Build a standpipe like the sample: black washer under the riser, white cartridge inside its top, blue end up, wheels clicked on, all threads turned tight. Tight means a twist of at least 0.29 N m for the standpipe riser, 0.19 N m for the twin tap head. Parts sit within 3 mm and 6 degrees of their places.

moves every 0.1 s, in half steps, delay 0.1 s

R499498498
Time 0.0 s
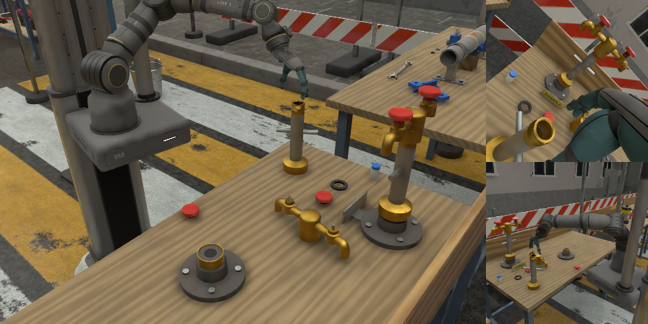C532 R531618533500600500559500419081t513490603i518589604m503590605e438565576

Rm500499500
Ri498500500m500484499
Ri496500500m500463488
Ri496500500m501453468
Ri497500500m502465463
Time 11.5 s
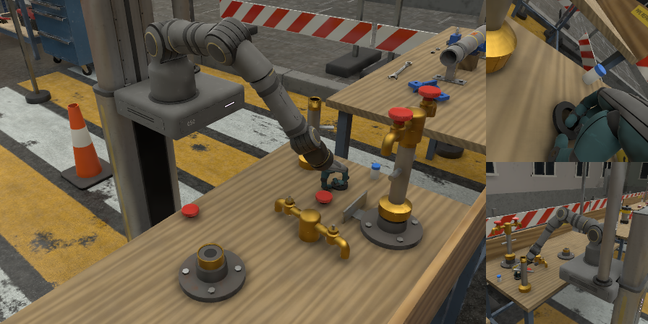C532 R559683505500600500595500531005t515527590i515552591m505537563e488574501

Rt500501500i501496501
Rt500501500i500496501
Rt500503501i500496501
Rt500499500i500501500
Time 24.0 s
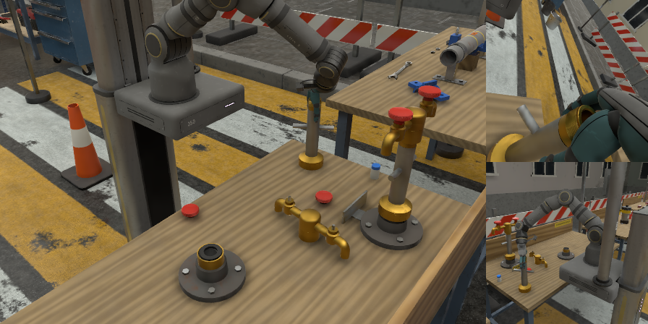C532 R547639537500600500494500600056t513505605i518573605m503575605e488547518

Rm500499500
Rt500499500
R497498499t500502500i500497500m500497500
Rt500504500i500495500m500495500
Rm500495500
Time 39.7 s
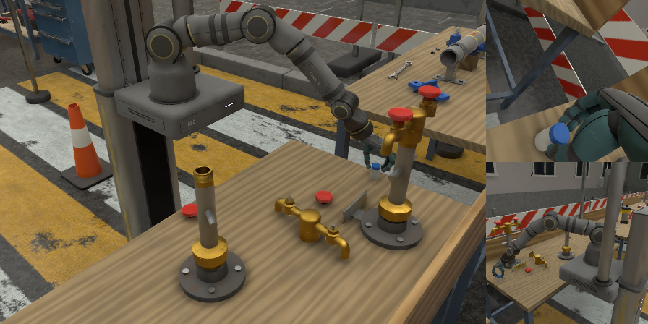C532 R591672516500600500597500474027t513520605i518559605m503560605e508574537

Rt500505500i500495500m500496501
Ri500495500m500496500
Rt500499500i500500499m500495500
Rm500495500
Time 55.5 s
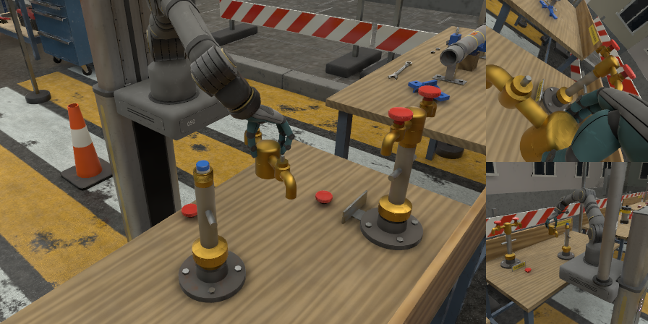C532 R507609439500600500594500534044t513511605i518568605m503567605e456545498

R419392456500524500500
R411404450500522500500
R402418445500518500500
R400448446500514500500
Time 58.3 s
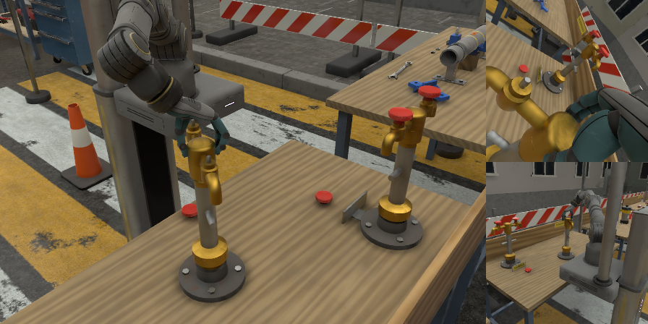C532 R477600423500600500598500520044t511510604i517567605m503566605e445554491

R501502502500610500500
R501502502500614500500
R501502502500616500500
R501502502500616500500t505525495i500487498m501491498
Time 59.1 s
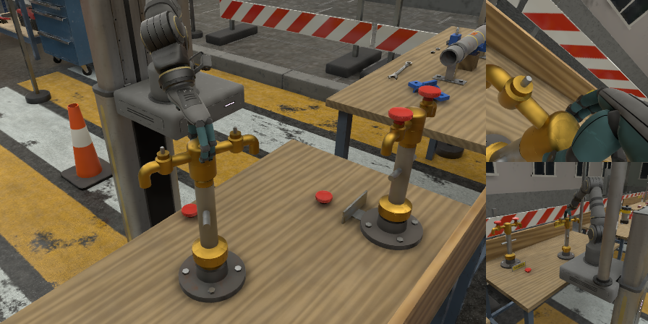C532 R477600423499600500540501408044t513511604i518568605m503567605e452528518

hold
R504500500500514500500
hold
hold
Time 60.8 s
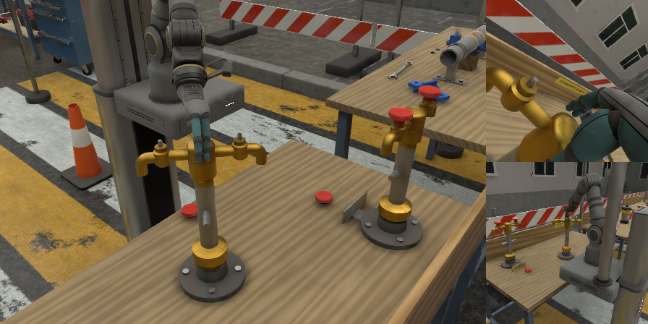C532 R478599424503597477513477404081t513490603i518588605m504589606e458525527

R531476514441498490500e529500538
R533482498457500495500
R544490481476500498500
R554498456491494499500
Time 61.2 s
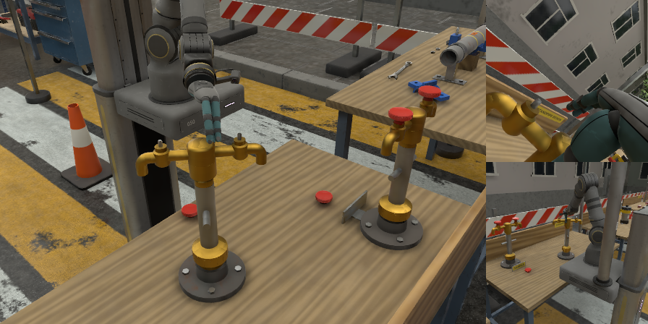C532 R483595425508585448512447416081t513489603i518589604m504590606e463525534

R558502433498488501500
R538504413500480500500
R510504402500474500500
R471502406499470498500t501504502
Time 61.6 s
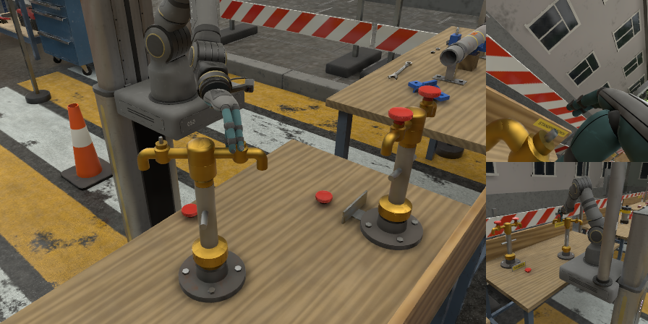C532 R492595413511584447519446418081t512486602i518589604m504590606e469529527

R436498421499466498500
R411496457499464498500t500504502
R398496491499464498500t499504501
R406498533502464499500t498503501
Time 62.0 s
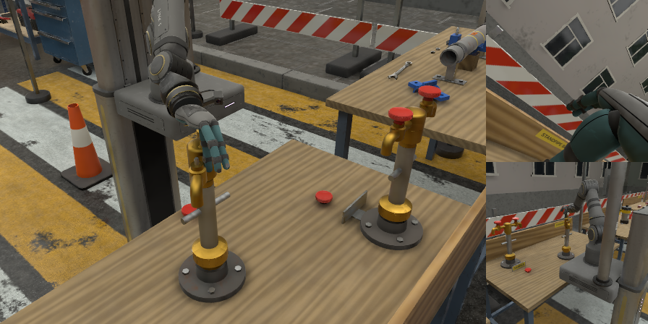C532 R482596401522584450534445424081t515490603i518589604m504590606e456533512

R423500568502468499500t498501500
R453502590502472499500t498500500
R480502601500478500500t497497499
R516502599500484500500t498496499
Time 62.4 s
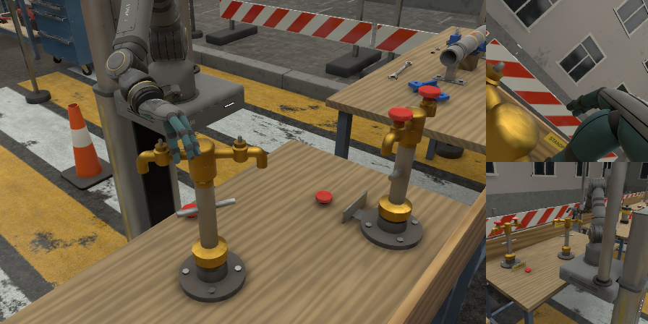C532 R470596412531584455547445431081t513493604i518589604m504590606e447530515

R546500589t500497499
R574502566t501497499
R591502543503498501500t502496499
R598502506t502497500
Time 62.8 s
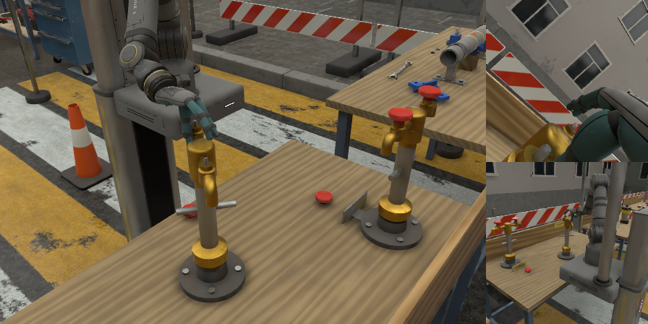C532 R479596427533583456551445434081t511490603i518589604m504590606e446525525

R596500472t503499500
R580500440
R557500419
R524502405t502502501
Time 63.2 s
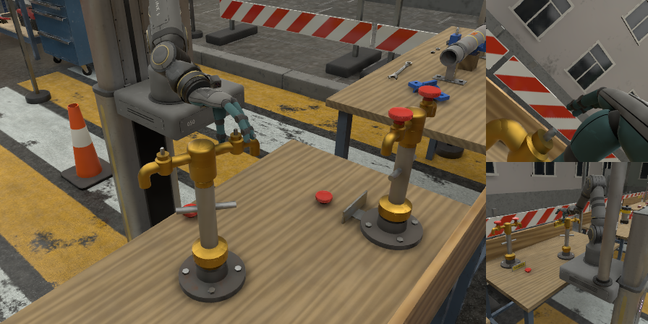C532 R494596422533584457552446434081t513487602i518589604m504590606e450526522

R491502401t501503501
R456500412
R428500429t499503501
R410500459t499503501
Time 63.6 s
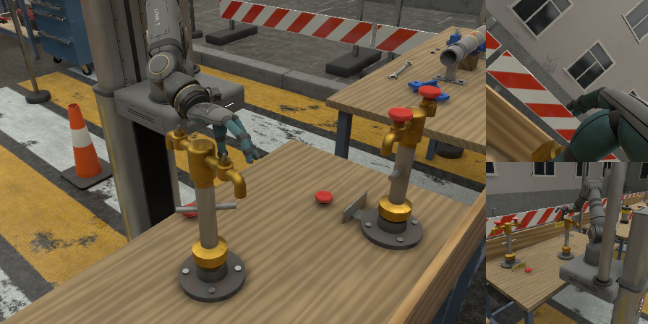C532 R492596406533584458552446434081t515489603i518589604m504590606e452533510

R400500491t498502501
R405500527t497501500
R419500556
R447500580t497499499
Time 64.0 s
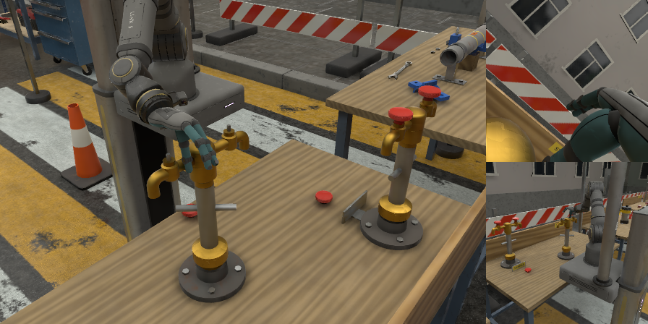C532 R476596405533584457552446434081t514492604i518589604m504590606e447534508

R476500595t498498499
R512500594
R541500585t500497499
R558502564
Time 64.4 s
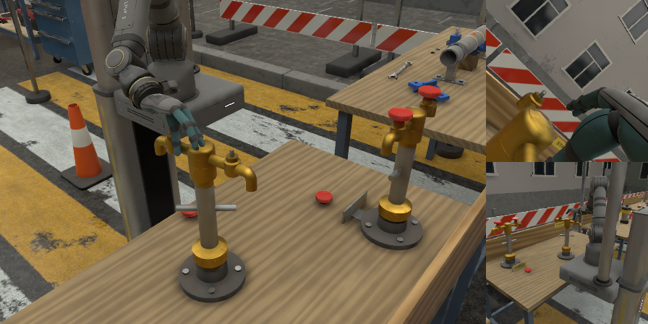C532 R472596420533584457551445434081t511491603i518589604m504590606e445528519

R560502541t502497500
R545502522
Rt501500500
hold
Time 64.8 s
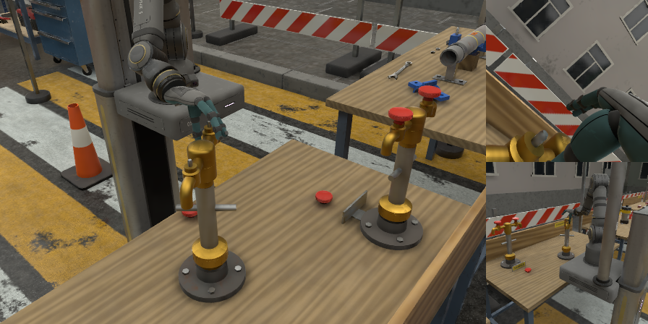C532 R481597428533584457551446434081t512489603i518589604m504590606e447525526

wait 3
R501500497
R500500496
hold
hold
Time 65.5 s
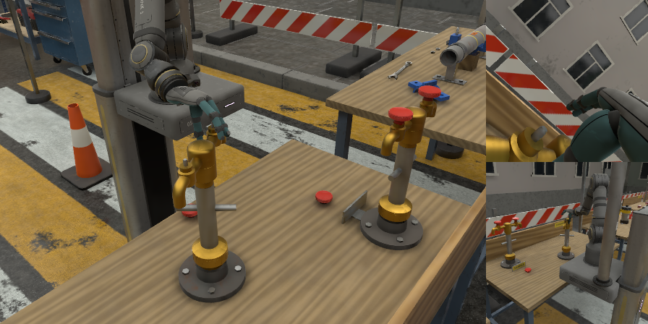C532 R481597428533584457552446434081t513489603i518589604m504590606e447525526

hold
R525500497
R550500492
R573500473
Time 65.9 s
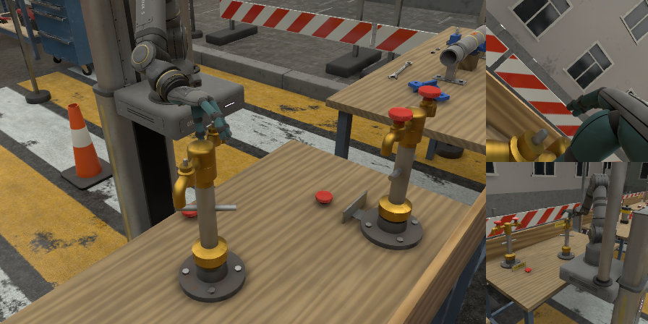C532 R483597427533584457552446434081t511488603i518589604m504590606e447525525

R580502451t502502501
R563502423
R536502407t502503502
R497500401
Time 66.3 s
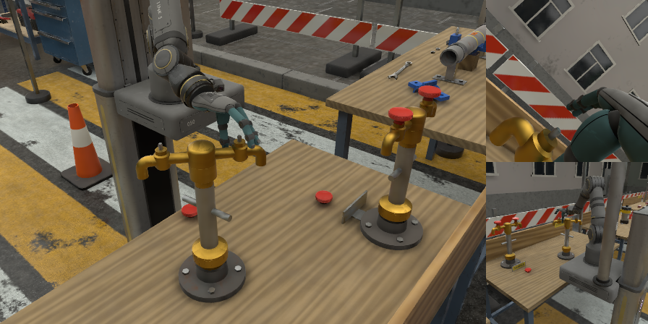C532 R495597418533584458552446434081t512487603i518589604m504590606e451528519

R463500407t501504501
R429500426
R408500454
R398500491t498502501
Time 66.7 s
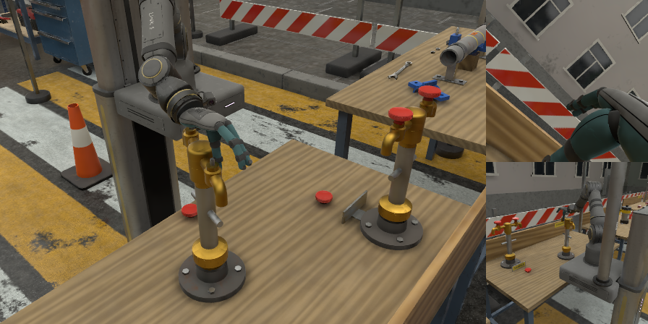C532 R489597403533584458552446434081t515491603i518589604m504590606e450535508

R402500524
R419500558t497499500
R441500582
R477500598t498496499
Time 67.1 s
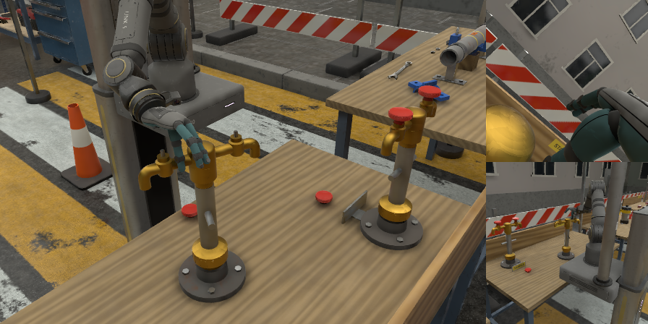C532 R473597408533584457551446434081t513494605i518589604m504590606e445533509

R512500600t499496499
R548502589t500496499
R575502568t500496499
R594502535t501497499
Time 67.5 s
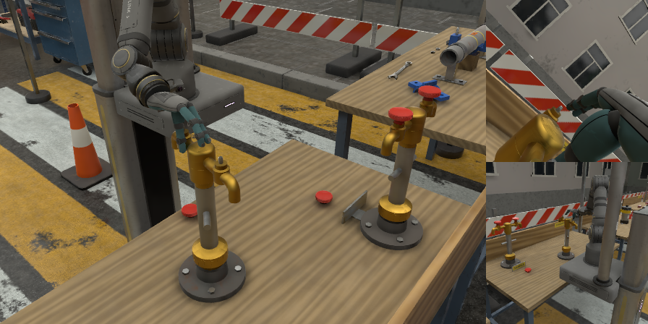C532 R475597424533584457551445434081t511490603i518589604m504590606e445526521

R602502504
R596502466t503499500
R581500437
R550500413t503502501
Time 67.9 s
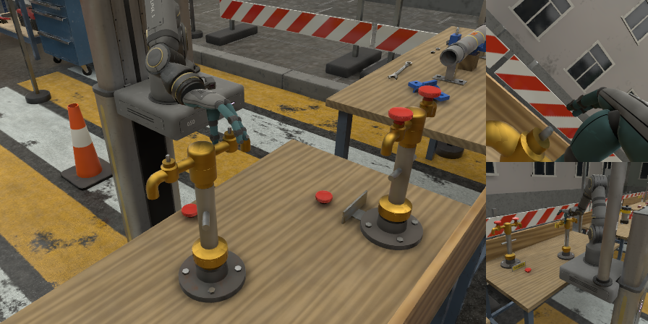C532 R492598424533584457552446434081t512486602i518589604m504590606e448526523

R518500401
R480500401t501504502
R448500413
R419500439t499503501
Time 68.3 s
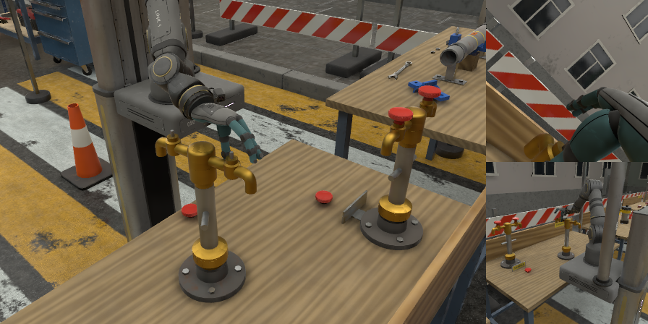C532 R494598408533584458552446434081t515488603i518589604m504590606e451532511

R403500468t498502501
R399500504
R405500538t496501500
R428500570t497500500
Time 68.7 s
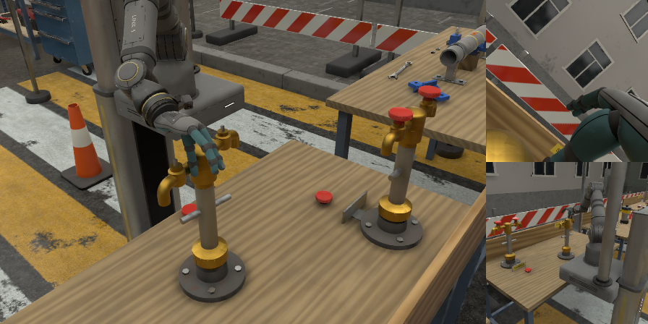C532 R478598403533584457552446434081t514491604i518589604m504590606e446535507

R455502590
R492502599t498497499
R526502597t499496499
R561500582t500496499
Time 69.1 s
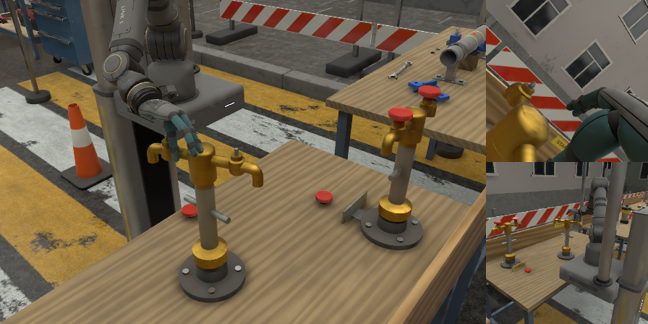C532 R471598418533584457551445434081t511492604i518589604m504590606e443529516

R586500557t502496499
R600502522
R601502490t503498500
R589502454t503499500
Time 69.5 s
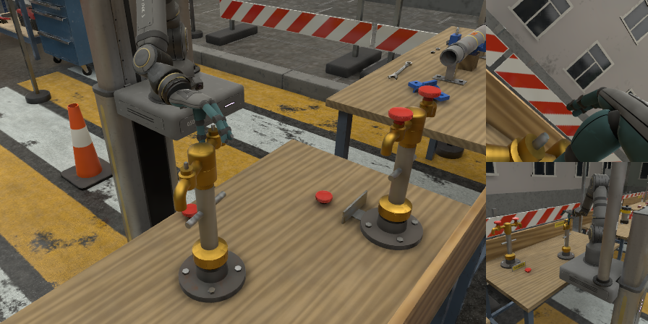C532 R485598427533584457552446434081t510488602i518589604m504590606e446525524

R571502426t504501501
R538502407
R504500398t502504502
R464500405
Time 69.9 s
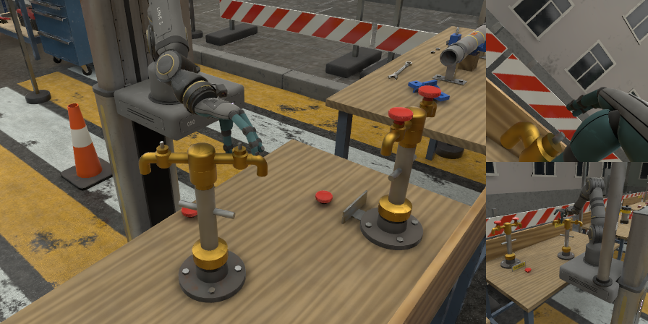C532 R496598415533584458552446434081t514486602i518589604m504590606e450530515

R436500420t499504502
R411500450t498504501
R399500482
R401500520t497502501
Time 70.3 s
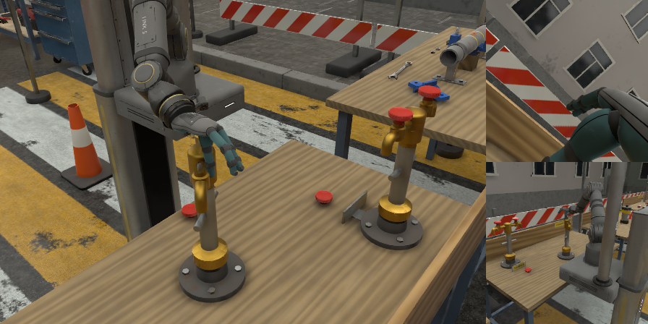C532 R485599402533584457552446434081t516490604i518589604m504590606e447536506

R413500552t497500500
R440500578t497499500
R468500596t497496499
R509500599
